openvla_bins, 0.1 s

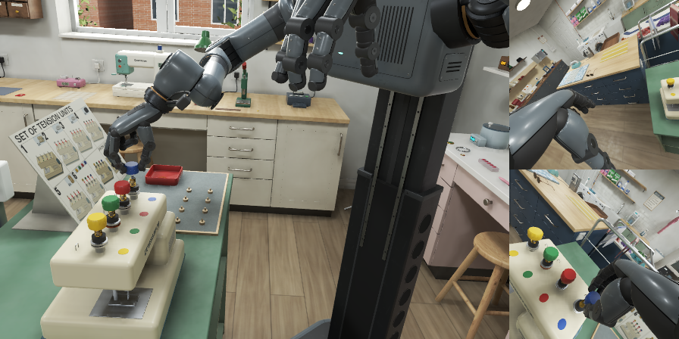R -260 -10 821, -6 92 39, -96 6 -29, 22, tips 18 29 123, 25 66 125, 6 68 124, -14 43 56. L 79 -102 386, -6 92 40, 78 -20 59, 96, tips 17 13 122, 29 -106 123, 6 -107 125, -18 -107 121. Camera 597, 6 -92 -40

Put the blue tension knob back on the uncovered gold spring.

128 128 127 128 128 128 19 128 128 128 128 128 128 128 128 128 128 128 128 129 128 128 128 128 128 255 128 128 128 128 128 128 128 128 128 128 128 128
